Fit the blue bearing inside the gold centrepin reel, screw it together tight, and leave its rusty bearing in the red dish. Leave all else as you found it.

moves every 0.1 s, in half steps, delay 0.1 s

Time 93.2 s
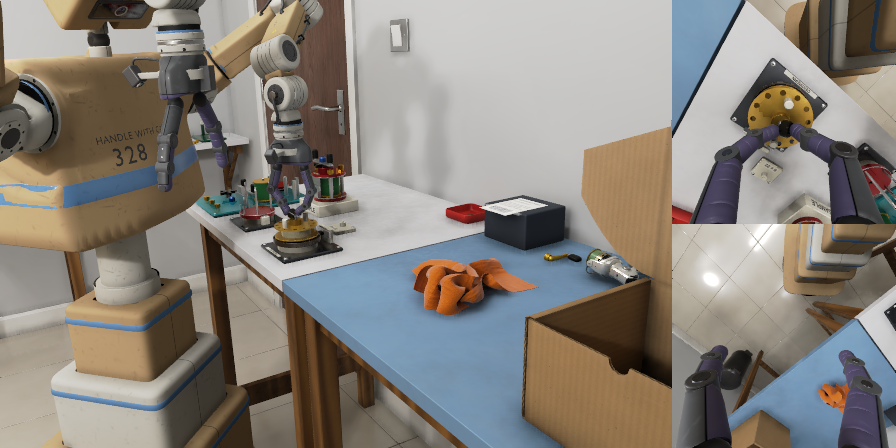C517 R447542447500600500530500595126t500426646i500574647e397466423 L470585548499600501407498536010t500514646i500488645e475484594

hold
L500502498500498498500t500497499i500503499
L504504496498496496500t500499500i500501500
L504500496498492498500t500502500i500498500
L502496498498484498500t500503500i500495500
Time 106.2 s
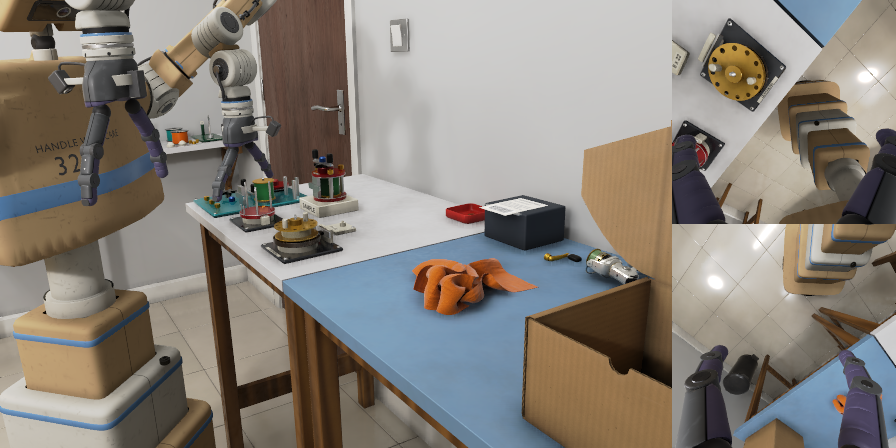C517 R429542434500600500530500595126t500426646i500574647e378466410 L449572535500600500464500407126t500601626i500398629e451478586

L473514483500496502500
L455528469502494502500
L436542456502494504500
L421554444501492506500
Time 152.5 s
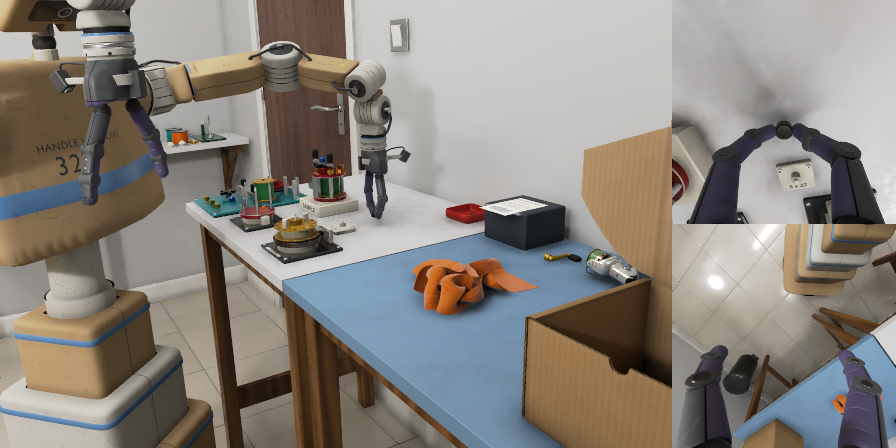C517 R429542434500600500530500595126t500426646i500574647e378466410 L515599589500600500535500406016t500517645i500484646e464515601

L478434496500400500500e487452511
L475430492500390500500e485450509
L471434487500388500500e485452505
L466448481500390500500e485458505
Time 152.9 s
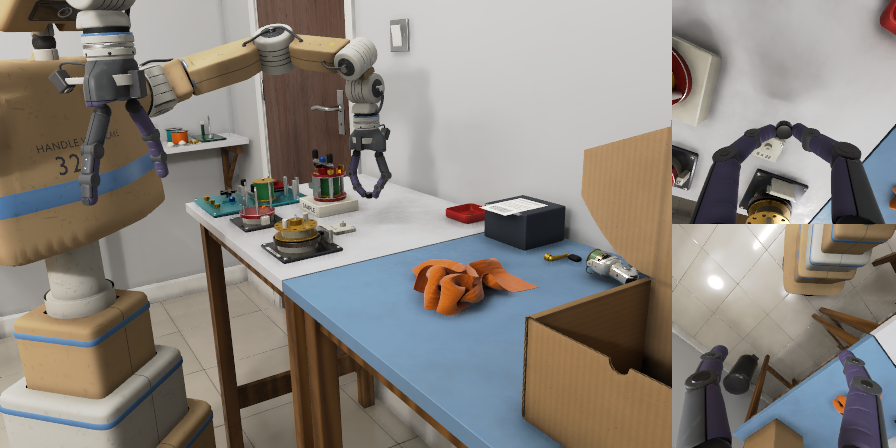C517 R429542434500600500530500595126t500426646i500574647e378466410 L511586588500600500587500451016t500517645i500484646e461505604

L463460472500388500500e485464505
L456474462500388502500e490474501
L450484453500386502500e492482501
L447494449500388500500e494486499
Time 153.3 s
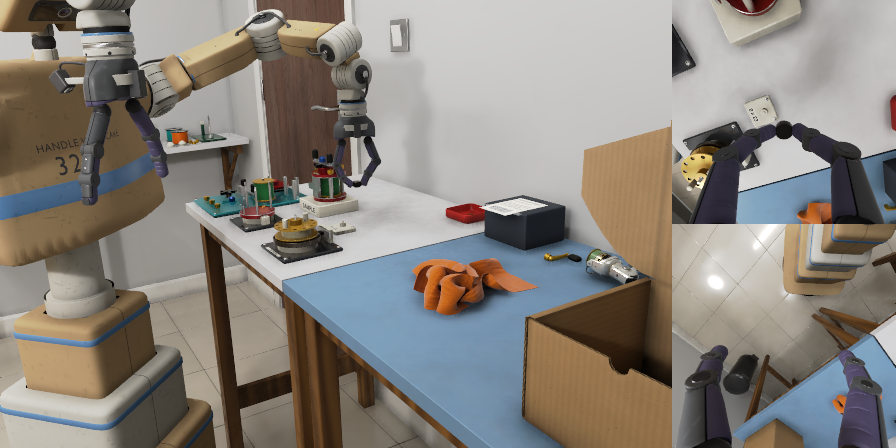C517 R429542434500600500530500595126t500426646i500574647e378466410 L503579581500600500596500527016t500517645i500484646e457498607

L447496447500388500500e498494498
L445498446500388500500e501494492
L445498444498386502500e501492488
L445498444498386500500e502488484
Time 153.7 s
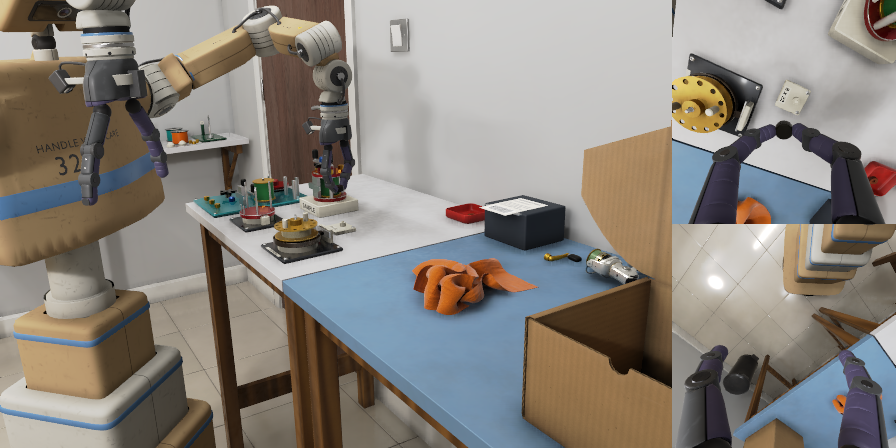C517 R429542434500600500530500595126t500426646i500574647e378466410 L493579571501600501548499588016t500517645i500484646e456495608

L445498446498388500500e506496480
L445498444500388500500e506492476
L447500447498388502500e505490470
L449498447498390502500e507494471
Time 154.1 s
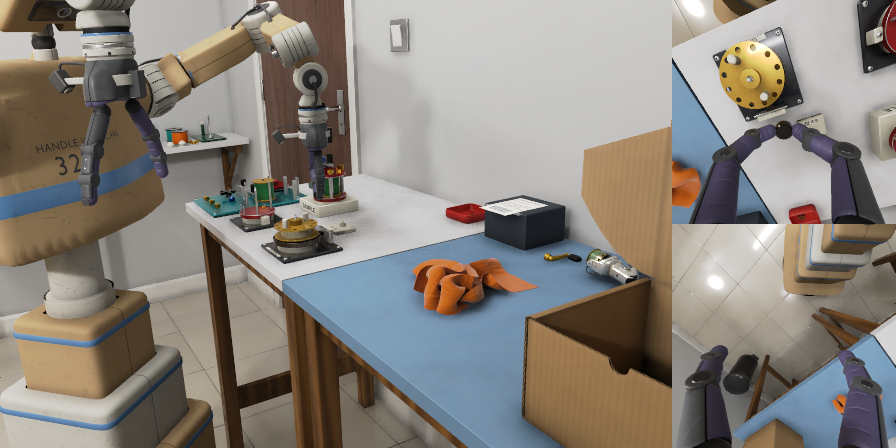C517 R429542434500600500530500595126t500426646i500574647e378466410 L482579559501600501472499596016t500517645i500484646e457493604

L449498451498394500500e511502471
L454500455500404500500e513506471
L465504466500426500500e510508475
L478512480498454502500e510512485
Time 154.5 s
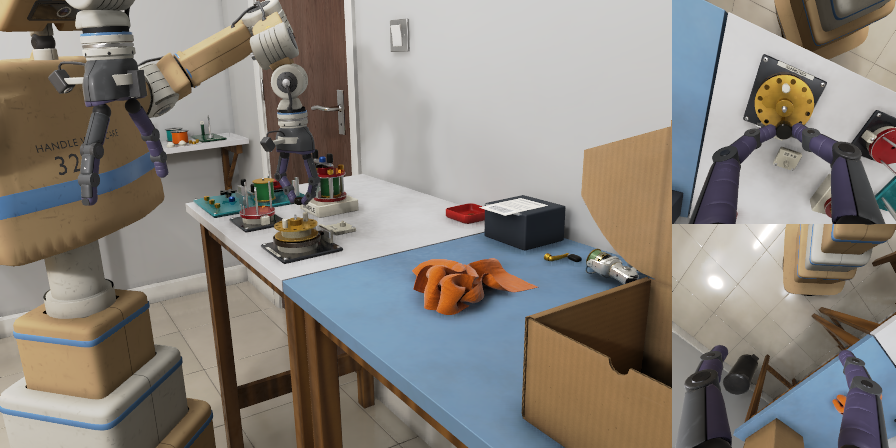C517 R429542434500600500530500595126t500426646i500574647e378466410 L473580549500600501417500555016t500517645i500484646e458492598

L489516491
L496512500498496500500
hold
L498498502500500500500
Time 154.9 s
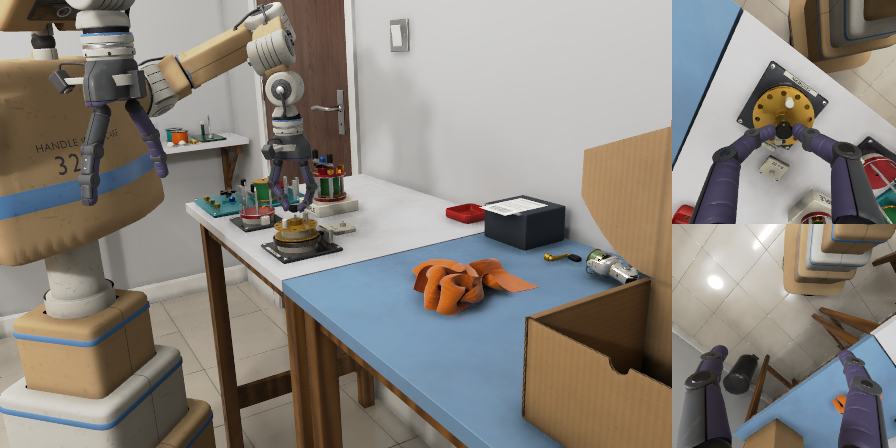C517 R429542434500600500530500595126t500426646i500574647e378466410 L471583548500600500410500543016t500517645i500484646e460494597

hold
hold
L498498500
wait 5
L500498502
hold
hold
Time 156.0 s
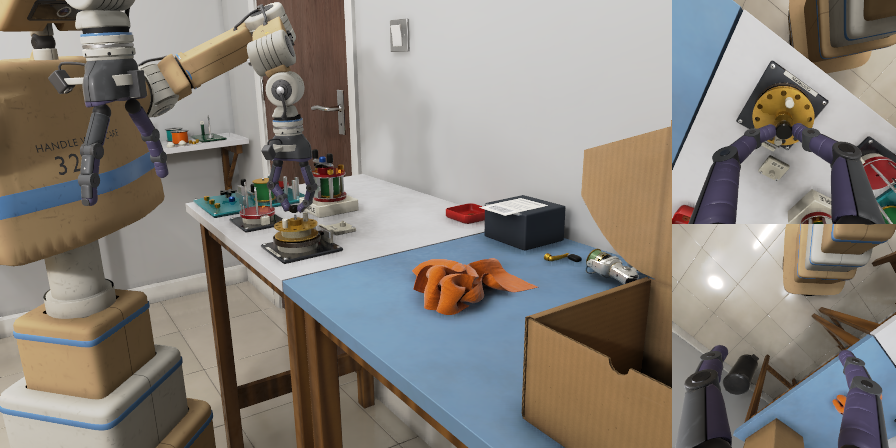C517 R429542434500600500530500595126t500426646i500574647e378466410 L471583548500600500410500543016t500517645i500484646e460495597

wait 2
L500498500
L500500500
hold
L498500500
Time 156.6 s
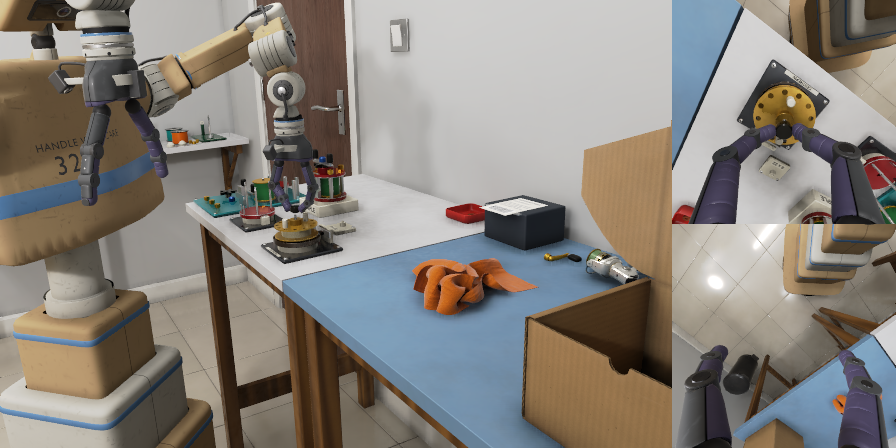C517 R429542434500600500530500595126t500426646i500574647e378466410 L471583548500600500410500543016t500517645i500484646e460495597

hold
hold
L496500500
hold
hold
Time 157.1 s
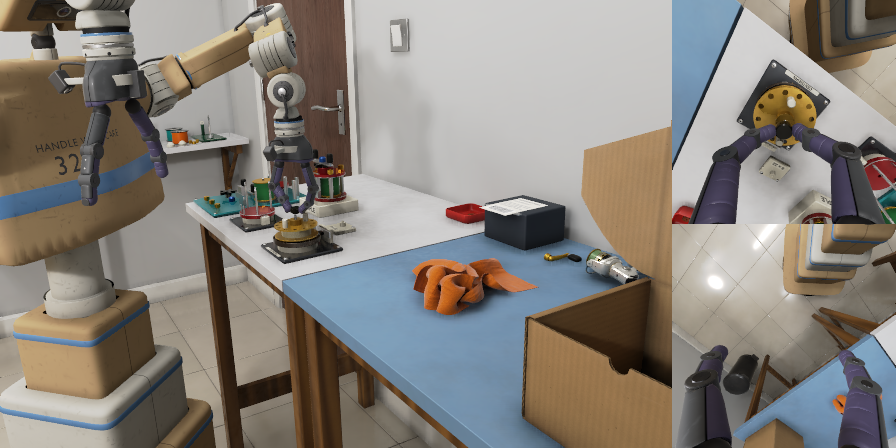C517 R429542434500600500530500595126t500426646i500574647e378466410 L471584548500600500410500543016t500517645i500484646e460495596

L498498502
hold
hold
L498500500
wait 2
L498498500
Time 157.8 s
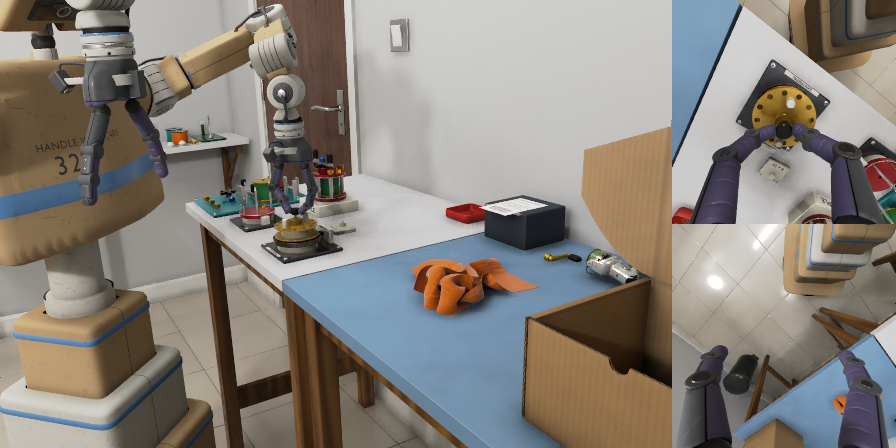C517 R429542434500600500530500595126t500426646i500574647e378466410 L471584548500600500410500543016t500517645i500484646e460495596

L498500500
hold
L498500502
hold
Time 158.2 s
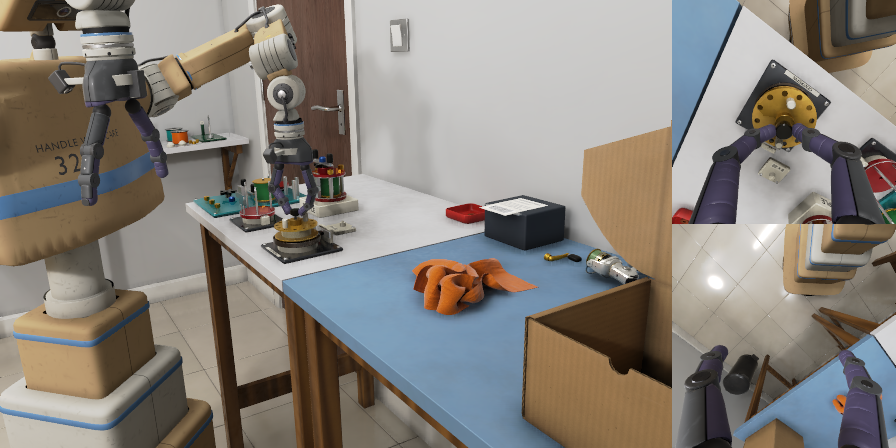C517 R429542434500600500530500595126t500426646i500574647e378466410 L471585548500600500410500543016t500517645i500484646e460496596

L498500500
L498500500
hold
hold
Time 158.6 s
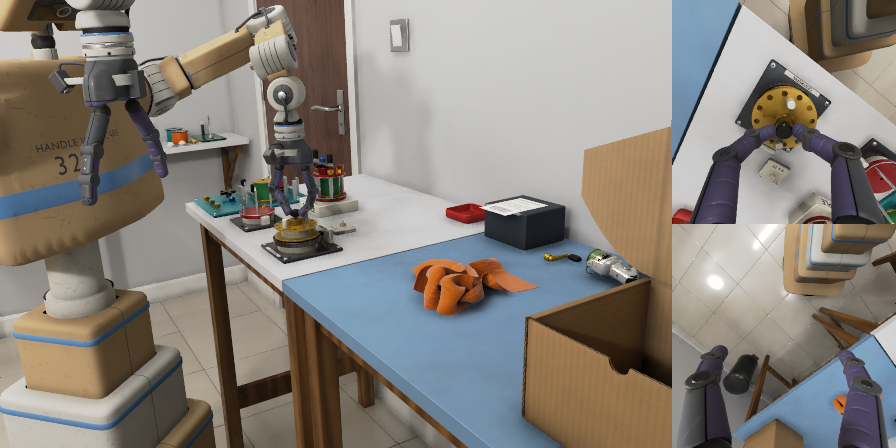C517 R429542434500600500530500595126t500426646i500574647e378466410 L471585548500600500410500543016t500517645i500484646e460496596

L498500500
hold
hold
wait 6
L498498500500504500500t500485493
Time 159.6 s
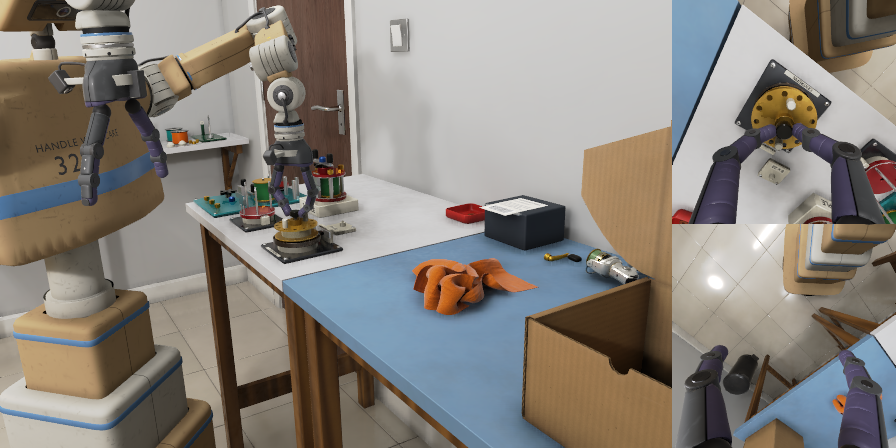C517 R429542434500600500530500595126t500426646i500574647e378466410 L471586548500600500410500543016t500517645i500484646e460496596

L498500500500508500500
L498500500500514498500
L498498500500524498500
L498498500500538500500
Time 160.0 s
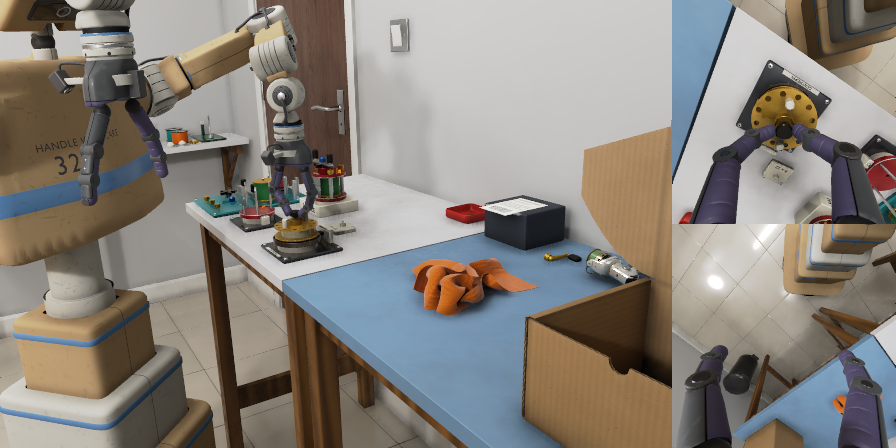C517 R429542434500600500530500595126t500426646i500574647e378466410 L471586548500600500413500549016t500517645i500484646e460496596

L498498500500554500500
L498498500500572500500
L498500500500590500500e498492496
L498500500500604500500
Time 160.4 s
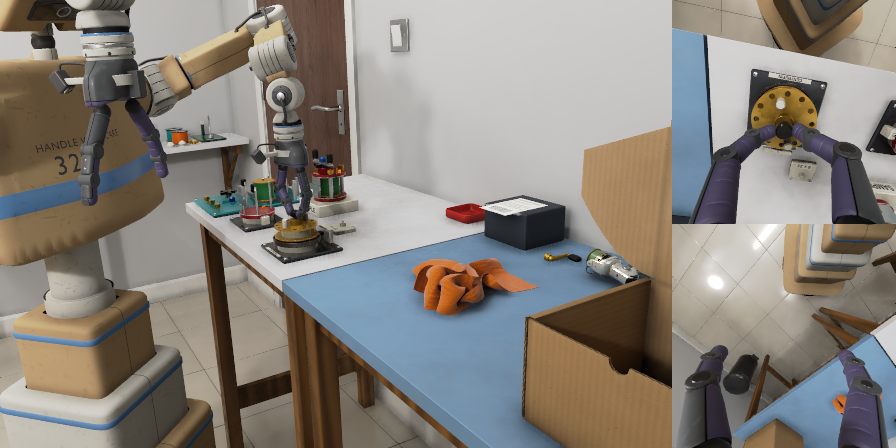C517 R429542434500600500530500595126t500426646i500574647e378466410 L471586548500600500442500581016t500517645i500484646e460496596

L498498500500614500500
L498498500500620500500e497490494
L498500500500620500500
L498500500500622500500
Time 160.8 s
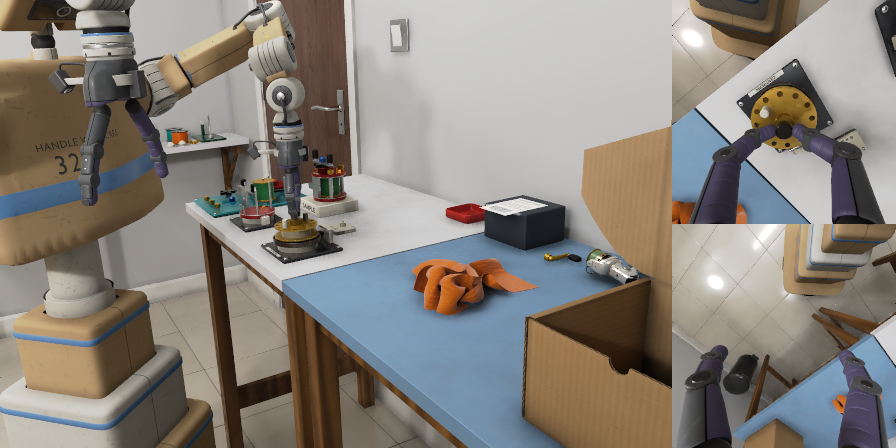C517 R429542434500600500530500595126t500426646i500574647e378466410 L471586548500600500518500598016t500517645i500484646e460494596

L498498502500620500500e497492492
L498498500500622500500
L498500502500618500500
L498500502500620500500e495486491
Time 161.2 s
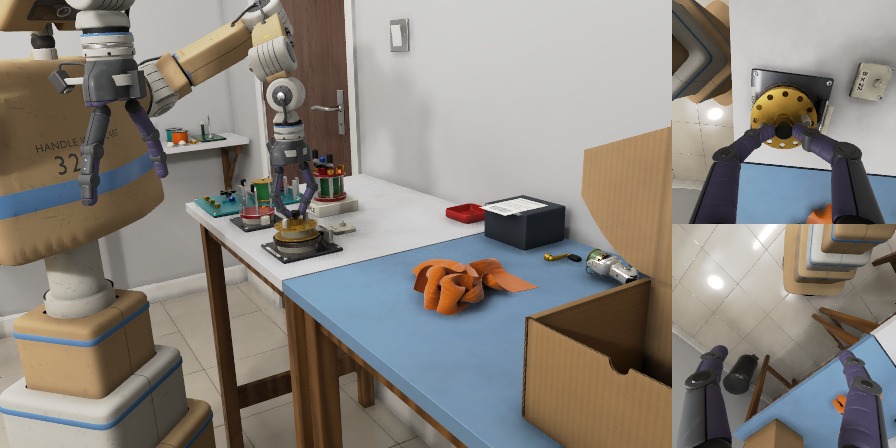C517 R429542434500600500530500595126t500426646i500574647e378466410 L471586548500600500586500552016t500516645i500484646e459492595

L498498502500620498500
L498498500500618498500e504508498
L498500500500620500500
L498500502500618500500
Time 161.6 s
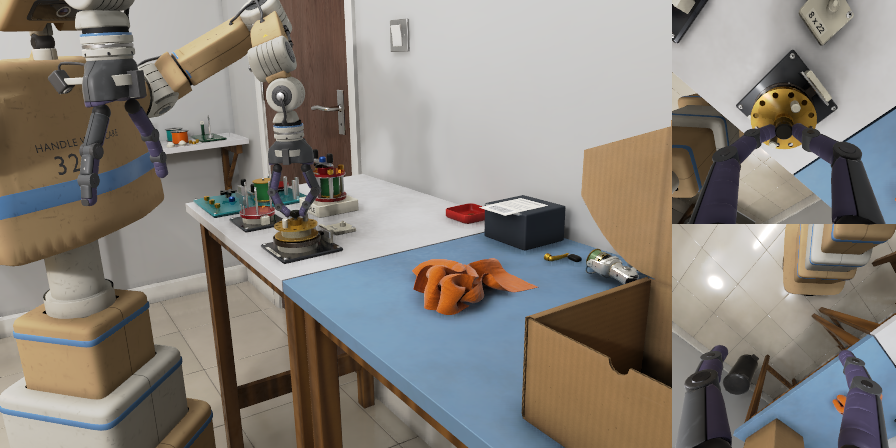C517 R429542434500600500530500595126t500426646i500574647e378466410 L471586548500600500595500470015t500516645i500484646e458490595

L498498502500620498500
L498498502500622498500e502504498
L498500502500620500500
L498500502500618500500
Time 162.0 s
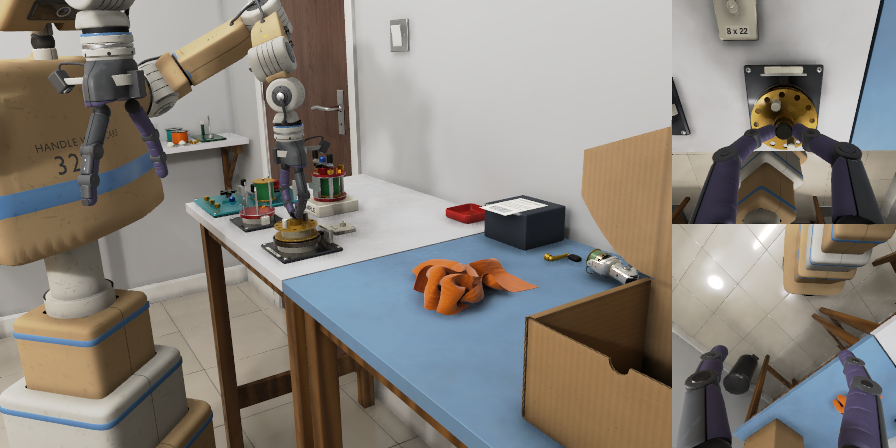C517 R429542434500600500530500595126t500426646i500574647e378466410 L471586548500600500541500409016t500516645i500484646e458491595

L498498502500620500500
L498498502500622500500e502504496
L498500502500618500500
L498500502500620500500
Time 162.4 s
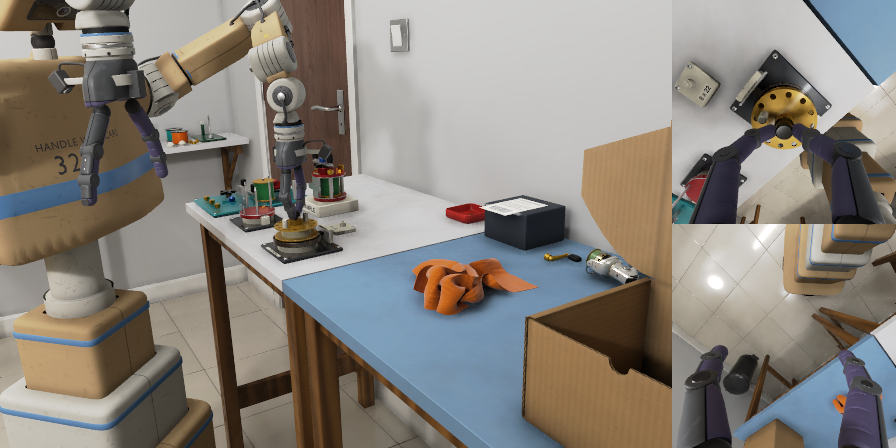C517 R429542434500600500530500595126t500426646i500574647e378466410 L471586548500600500459500409016t500516645i500484646e458490595

L498498500500618500500
L498500500500610500500
L498500500500598500500
L498498502500572500500
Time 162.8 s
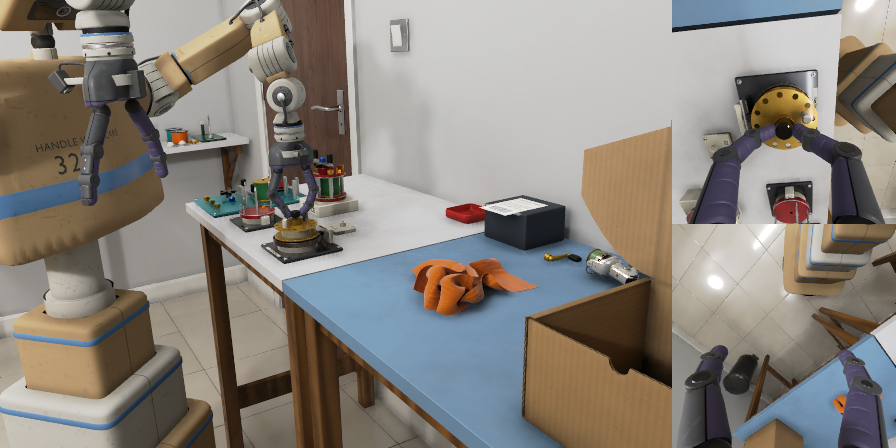C517 R429542434500600500530500595126t500426646i500574647e378466410 L471586548500600500406500465016t500516645i500484646e458490594

L500498500500548500500
L500500500500524500500
hold
hold
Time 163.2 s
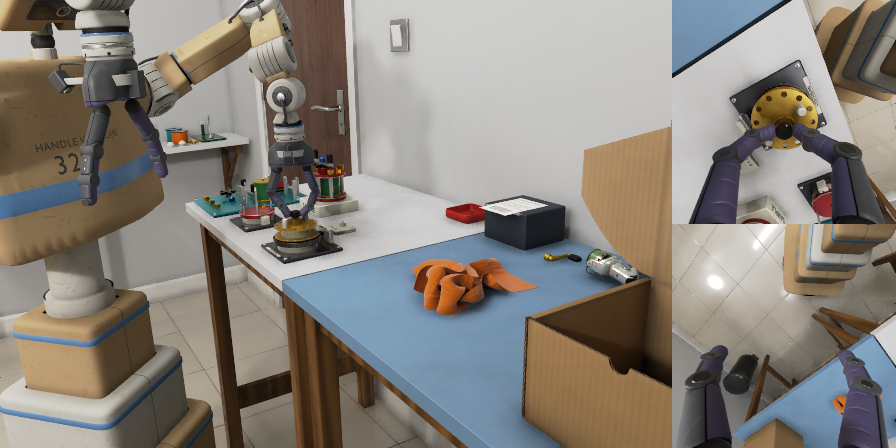C517 R429542434500600500530500595126t500426646i500574647e378466410 L471586548500600500400500495016t500517645i500484646e458489593

L498498502498496500500t500488496i500517494
L498496502498494500500t500496499i500506498
L498494500500490500500t500501500i500499500
L498492500500484500500t500503500i500497500
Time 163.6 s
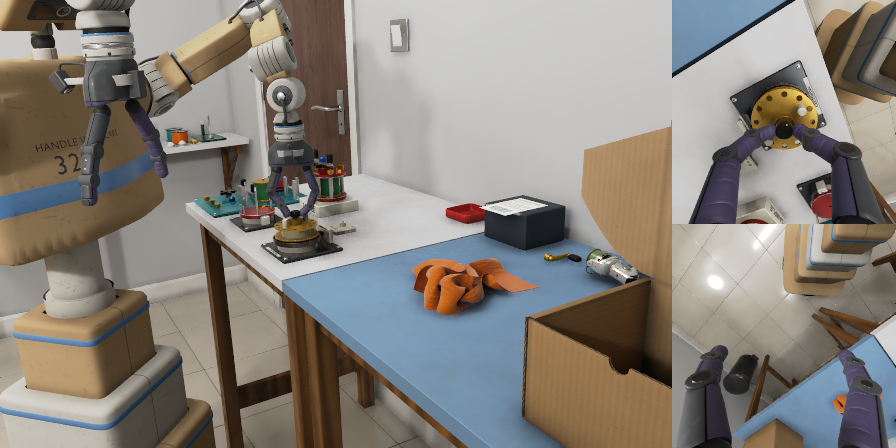C517 R429542434500600500530500595126t500426646i500574647e378466410 L471586548500600500400500493017t500517645i500484646e458489594

L498488500500464500500e496494496
L498486500500440498500
L496490500500414498500i500498500
L496496502500396500500t500501500i500498500
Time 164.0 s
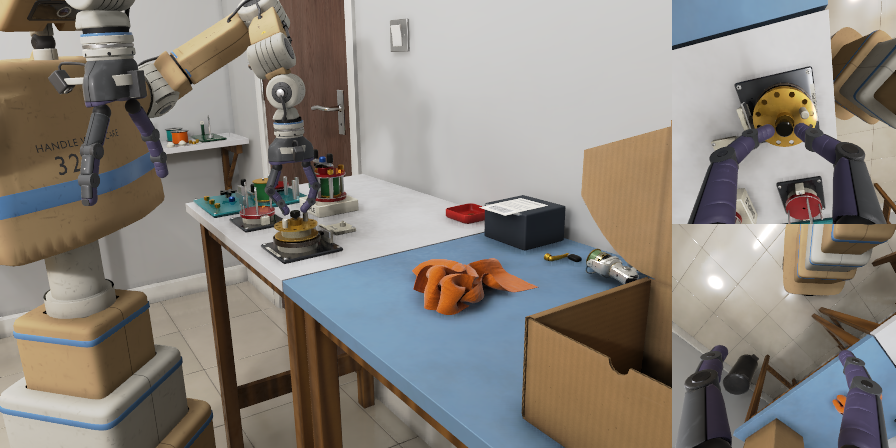C517 R429542434500600500530500595126t500426646i500574647e378466410 L471584548501600500408501462022t500520645i500481646e457488594

L498498502500386500500t500502500i500498500
L500498500500380500500i500498500e506510501
L498498500500382500500t500501501
L496498500500380500500
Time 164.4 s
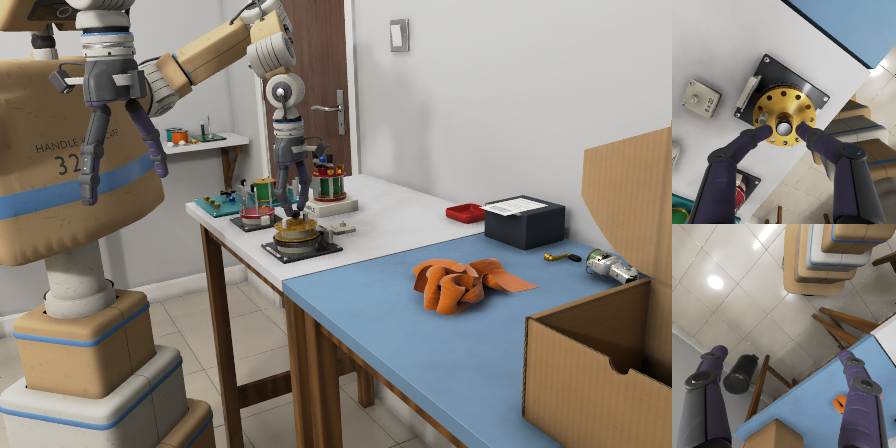C517 R429542434500600500530500595126t500426646i500574647e378466410 L471584548500600500464500407026t500522645i500479646e458490595

L498498502500384500500
L498498500500384500500e504508500
L498498502500382500500
L498496500500382498500
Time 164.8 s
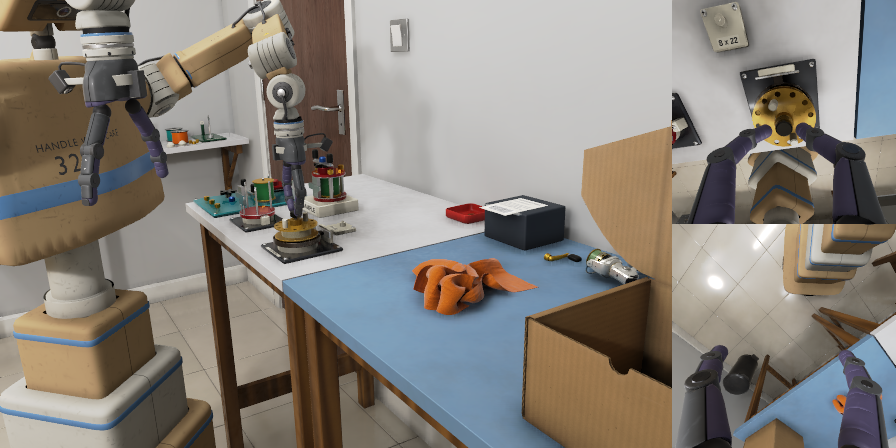C517 R429542434500600500530500595126t500426646i500574647e378466410 L471584548500600500545500411027t500522646i500478646e459493596

L498496500500382500500
L498498500500380500500e504508498
L498498502500382500500
L498498500500384500500e502504498
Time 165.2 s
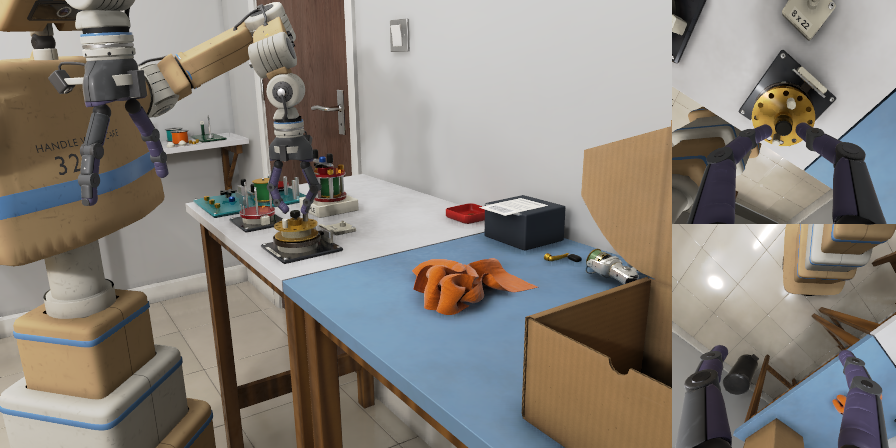C517 R429542434500600500530500595126t500426646i500574647e378466410 L471584548500600500596500474027t500522646i500478646e460494597

L496498500500382500500e499494494
L498498500500380500500
L498496502500380500500
L498498502500382500500e504508500
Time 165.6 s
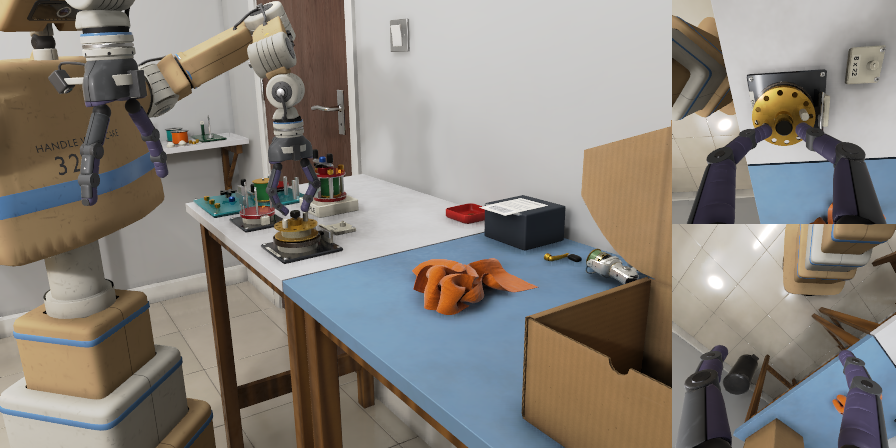C517 R429542434500600500530500595126t500426646i500574647e378466410 L471584548500600500584500554027t500522646i500478646e459494596

L498498500500382500500e501498494
L498498500500382500500e497490494
L498496500500382500500
L498496500500382500500
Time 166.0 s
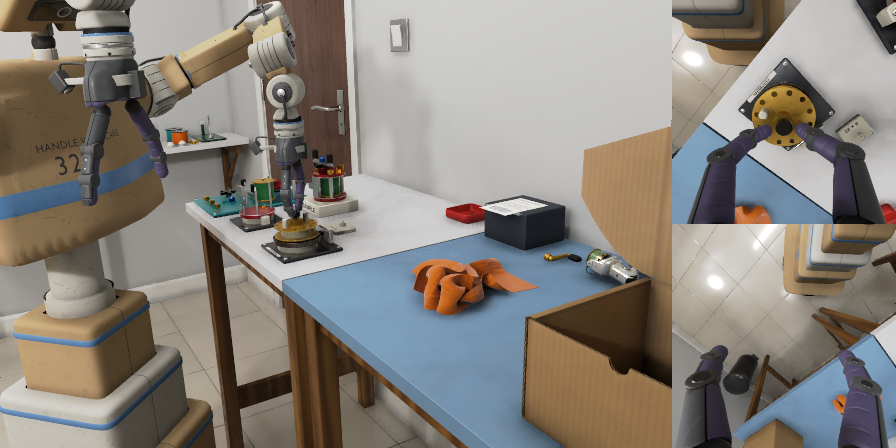C517 R429542434500600500530500595126t500426646i500574647e378466410 L471584548500600500517500599027t500522646i500478646e459494596

L496498500500380500500e506510503
L498498502500386500500e498494496
L498502502500402500500
L498506500500424500500e502502496
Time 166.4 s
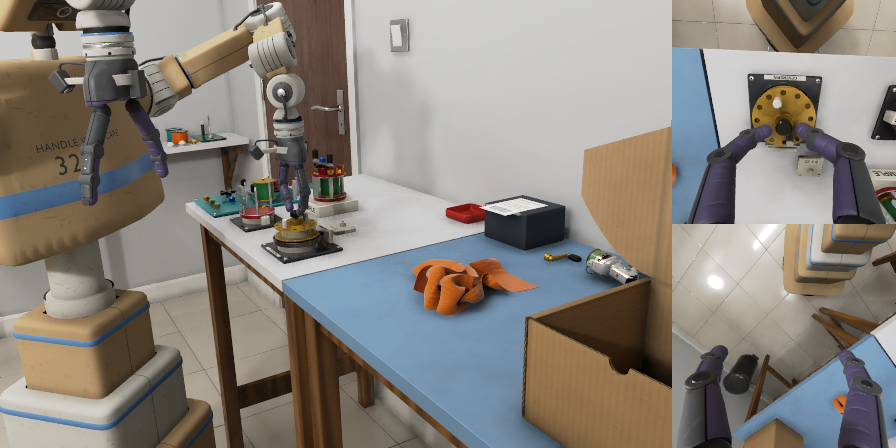C517 R429542434500600500530500595126t500426646i500574647e378466410 L471584548500600500439500579027t500522646i500478646e460495596

L498510500500450500500
L498508500500472498500
L498504500
hold
